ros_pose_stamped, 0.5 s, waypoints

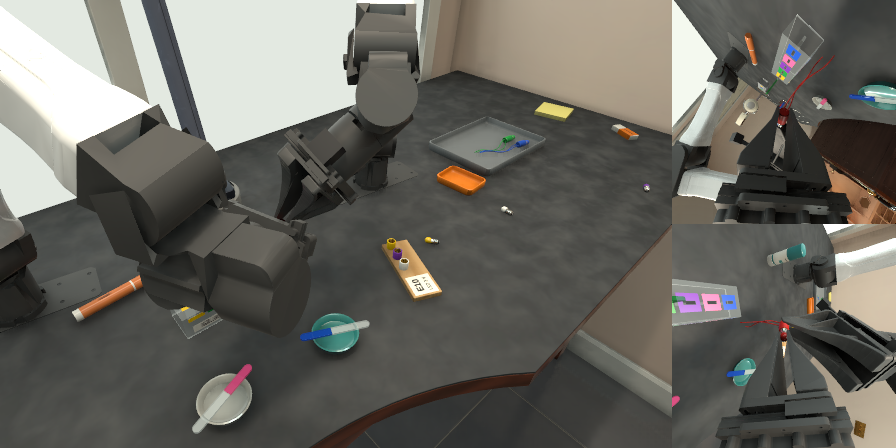R 247 -4 138, -43 76 -49, -19 45 87, 9. L 232 30 124, -11 -80 -58, 88 20 -44, 13. Camera 623 -146 447, -66 43 -61, 54 84 0
right_pose: {position: {x: 0.2470, y: -0.0036, z: 0.1383}, orientation: {x: 0.199, y: -0.840, z: -0.485, w: 0.143}}
right_gripper: {position: 0.0088}
left_pose: {position: {x: 0.2323, y: 0.0298, z: 0.1239}, orientation: {x: 0.477, y: 0.751, z: -0.415, w: 0.191}}
left_gripper: {position: 0.0129}

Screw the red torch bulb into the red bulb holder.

right_pose: {position: {x: 0.2471, y: -0.0031, z: 0.1385}, orientation: {x: -0.264, y: -0.822, z: -0.340, w: 0.373}}
right_gripper: {position: 0.0038}
left_pose: {position: {x: 0.2324, y: 0.0297, z: 0.1238}, orientation: {x: 0.478, y: 0.750, z: -0.415, w: 0.192}}
left_gripper: {position: 0.0029}
